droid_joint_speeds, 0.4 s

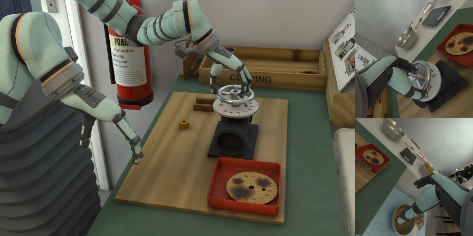R joints 31 32 -20 131 76 -139 97, 428 -178 236, 0 0 -100, 100 0 0, 81, tips 13 -10 103, 18 89 104, 3 90 105. L joints 30 32 -22 108 51 -108 75, 512 220 157, 0 3 -100, -99 -12 -1, 53, tips 12 -4 105, 18 -70 105, 3 -70 106. Torso joints 312. Base. Camera 742 -618 599, -35 79 -51, 92 38 -5

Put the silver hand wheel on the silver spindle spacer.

[0.00, 0.00, 0.00, 0.00, 0.00, 0.00, 0.00, 0.00, 0.000, 0.000, 0.000, 0.000, 0.000, 0.000, 0.000, 0.000, 0.000, 0.04, 0.00, 0.15, 0.23, 0.29, -0.42, 0.17, 0.27, 0.000, 0.002, 0.000, 0.000, -0.012, 0.000, 0.000, -0.011, 0.000, 0.000, 0.000, 0.000, 0.000]
